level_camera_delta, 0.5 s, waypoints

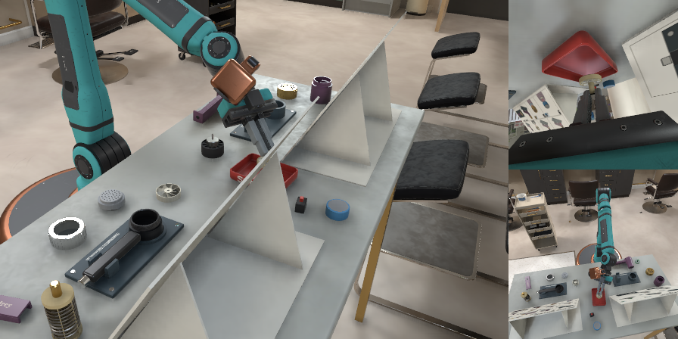R 43 467 816, 43 62 -65, 83 0 55, 8. Camera 537, 2 54 84, 100 -4 0

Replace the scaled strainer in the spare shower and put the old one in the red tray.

R501524499500500500492
